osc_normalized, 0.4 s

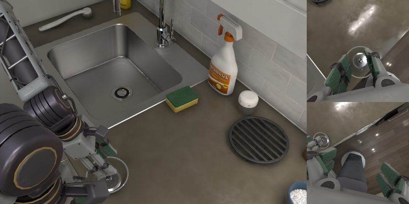R 506 41 1227, 0 0 -100, 0 -100 0, 112. L 474 310 1016, 41 10 -91, 26 -97 1, 45. Camera 685 -127 1737, -13 67 -73, 98 18 0

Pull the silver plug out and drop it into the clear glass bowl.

[-0.002, 0.001, 0.001, 0.000, 0.000, 0.000, -1.00, -0.170, -0.043, 0.348, 0.002, -0.006, -0.005, -1.00]
